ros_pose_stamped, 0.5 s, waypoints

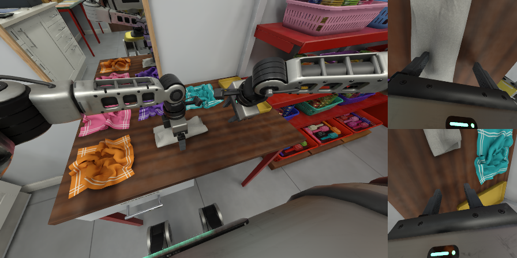R 412 -250 832, 45 1 -89, 89 1 45, 51. L 418 -56 757, 0 0 -100, -100 -3 0, 100. Base. Head -17 50. Camera 113 -23 1160, 61 -19 -77, -30 -96 0
right_pose: {position: {x: 0.4118, y: -0.2505, z: 0.8320}, orientation: {x: 0.683, y: 0.693, z: 0.168, w: 0.162}}
right_gripper: {position: 0.0510}
left_pose: {position: {x: 0.4184, y: -0.0559, z: 0.7567}, orientation: {x: -0.716, y: 0.698, z: -0.002, w: 0.001}}
left_gripper: {position: 0.1003}
base: {forward: 0.0000, left: 0.0000, turn_left: 0.000}
head: {pan: -0.300, tilt: 0.876}

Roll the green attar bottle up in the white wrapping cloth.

right_pose: {position: {x: 0.4120, y: -0.2507, z: 0.8322}, orientation: {x: 0.683, y: 0.692, z: 0.168, w: 0.162}}
left_pose: {position: {x: 0.4174, y: -0.0556, z: 0.7566}, orientation: {x: -0.717, y: 0.698, z: -0.002, w: 0.001}}
left_gripper: {position: 0.0943}
